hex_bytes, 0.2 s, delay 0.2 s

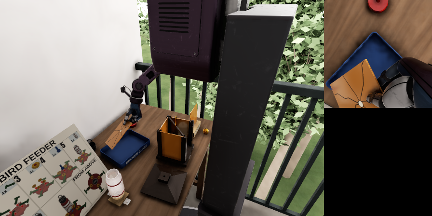R -197 541 728, -52 50 -70, 30 87 40, 0, tips 16 34 104, 18 45 105, 5 40 105, -9 36 47, -18 35 43. Base. Camera 1450, -2 53 85, 100 4 0

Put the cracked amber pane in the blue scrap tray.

7F88CC87E800800800FFF800800800800800800800800800800800800800800800800800800
